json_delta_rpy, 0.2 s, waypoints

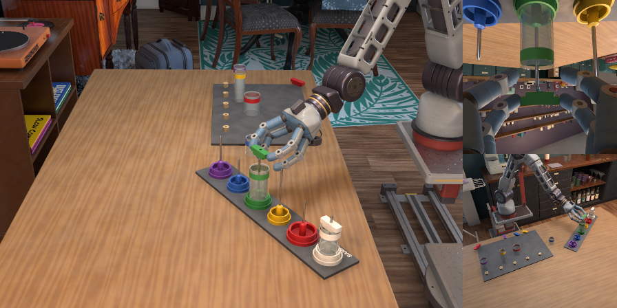R 854 416 133, 72 48 -50, -56 83 -1, 46, tips 19 -31 146, 18 31 147, -18 31 148, -18 -32 148. Base. Camera 943 1577 772, -1 -88 -48, -100 0 1

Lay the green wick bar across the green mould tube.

{"arm": {"position": {"x": -0.3, "y": -1.6, "z": -3.4}, "rotation": {"roll": -1.2, "pitch": 1.6, "yaw": -0.5}, "grip": 0.36, "thumb": {"thumb_x": 0.0, "thumb_y": 0.2, "thumb_z": 0.0}, "index": {"index_x": 0.0, "index_y": -0.3, "index_z": -0.1}, "middle": {"middle_x": 0.0, "middle_y": -10.7, "middle_z": -2.1}, "ring": {"ring_x": 0.0, "ring_y": 10.6, "ring_z": -1.8}}, "base": {"forward": 0.0, "left": 0.2, "turn_left": 0.0}}
